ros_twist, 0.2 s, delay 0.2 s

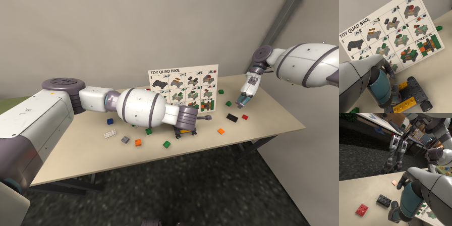R 724 -356 127, 0 -1 -100, -85 53 -1, 26, tips 24 26 133, 25 90 135, 9 55 93. L 618 -24 50, 9 -6 -99, -95 -30 -6, 11, tips 24 -36 134, 26 -80 135, 9 -54 92. Base. Head 6 51. Camera 218 8 606, 63 7 -77, 11 -99 0

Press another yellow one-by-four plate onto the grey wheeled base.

right_twist: {linear: {x: 0.000, y: 0.000, z: 0.000}, angular: {x: 0.00, y: 0.00, z: 0.00}}
right_gripper: {position: 0.026}
right_thumb: {thumb_x: 0.000, thumb_y: 0.000, thumb_z: 0.000}
right_index: {index_x: 0.000, index_y: 0.000, index_z: 0.000}
right_middle: {middle_x: 0.000, middle_y: 0.000, middle_z: 0.000}
left_twist: {linear: {x: 0.013, y: 0.002, z: 0.006}, angular: {x: 0.20, y: -0.17, z: 0.01}}
left_gripper: {position: 0.010}
left_thumb: {thumb_x: 0.000, thumb_y: 0.000, thumb_z: 0.000}
left_index: {index_x: 0.000, index_y: 0.000, index_z: 0.000}
left_middle: {middle_x: 0.000, middle_y: 0.000, middle_z: 0.000}
cmd_vel: {linear: {x: 0.000, y: 0.000}, angular: {z: 0.00}}
head: {pan: 0.00, tilt: 0.00}
